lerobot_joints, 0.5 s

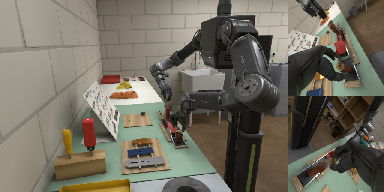R joints 41 52 -68 118 89 -69 -66, 323 -117 1020, 0 0 -100, -48 88 0, 18, tips 13 24 104, 20 55 105, 5 53 106, -8 36 47, -18 35 43. L joints 5 58 -58 126 33 -40 0, 281 124 937, 1 0 -100, -46 89 -1, 52, tips 13 -7 104, 20 -72 106, 5 -72 106, -8 -34 55, -18 -33 50. Torso joints 924. Base. Camera 420 1017 1357, 4 -96 -27, -100 -3 -3
{"right_j1.pos": 40.5, "right_j2.pos": 52.2, "right_j3.pos": -67.9, "right_j4.pos": 117.5, "right_j5.pos": 89.2, "right_j6.pos": -68.5, "right_j7.pos": -65.8, "right_grip.pos": 23, "right_thumb_x.pos": 12.8, "right_thumb_y.pos": 23.6, "right_thumb_z.pos": 104.5, "right_index_x.pos": 19.9, "right_index_y.pos": 55.5, "right_index_z.pos": 105.2, "right_middle_x.pos": 4.8, "right_middle_y.pos": 53.2, "right_middle_z.pos": 105.5, "right_ring_x.pos": -8.4, "right_ring_y.pos": 35.9, "right_ring_z.pos": 47.2, "right_little_x.pos": -18.1, "right_little_y.pos": 34.9, "right_little_z.pos": 42.9, "left_j1.pos": 5.0, "left_j2.pos": 57.6, "left_j3.pos": -57.6, "left_j4.pos": 126.4, "left_j5.pos": 32.5, "left_j6.pos": -40.1, "left_j7.pos": -0.5, "left_grip.pos": 65, "left_thumb_x.pos": 13.2, "left_thumb_y.pos": -7.4, "left_thumb_z.pos": 104.2, "left_index_x.pos": 20.1, "left_index_y.pos": -72.1, "left_index_z.pos": 105.6, "left_middle_x.pos": 5.3, "left_middle_y.pos": -72.0, "left_middle_z.pos": 105.5, "left_ring_x.pos": -8.3, "left_ring_y.pos": -33.7, "left_ring_z.pos": 55.0, "left_little_x.pos": -18.0, "left_little_y.pos": -32.8, "left_little_z.pos": 49.5, "t1.pos": 923.8, "forward.pos": 0.0, "left.pos": 0.0, "turn_left.pos": 0.0}

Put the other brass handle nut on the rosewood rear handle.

{"right_j1.pos": 40.5, "right_j2.pos": 52.2, "right_j3.pos": -67.9, "right_j4.pos": 117.5, "right_j5.pos": 89.3, "right_j6.pos": -68.5, "right_j7.pos": -65.8, "right_grip.pos": 4, "right_thumb_x.pos": 13.8, "right_thumb_y.pos": 36.4, "right_thumb_z.pos": 100.7, "right_index_x.pos": 18.7, "right_index_y.pos": 47.9, "right_index_z.pos": 103.1, "right_middle_x.pos": 4.8, "right_middle_y.pos": 47.5, "right_middle_z.pos": 103.5, "right_ring_x.pos": -8.6, "right_ring_y.pos": 35.3, "right_ring_z.pos": 46.9, "right_little_x.pos": -17.8, "right_little_y.pos": 34.9, "right_little_z.pos": 42.9, "left_j1.pos": -8.5, "left_j2.pos": 52.8, "left_j3.pos": -46.7, "left_j4.pos": 132.9, "left_j5.pos": 11.4, "left_j6.pos": -50.0, "left_j7.pos": 24.1, "left_grip.pos": 65, "left_thumb_x.pos": 13.1, "left_thumb_y.pos": -7.4, "left_thumb_z.pos": 104.2, "left_index_x.pos": 20.2, "left_index_y.pos": -71.9, "left_index_z.pos": 105.6, "left_middle_x.pos": 5.3, "left_middle_y.pos": -72.3, "left_middle_z.pos": 105.5, "left_ring_x.pos": -8.3, "left_ring_y.pos": -33.8, "left_ring_z.pos": 55.6, "left_little_x.pos": -17.5, "left_little_y.pos": -32.7, "left_little_z.pos": 48.7, "t1.pos": 923.8, "forward.pos": 0.1, "left.pos": 0.0, "turn_left.pos": 0.0}
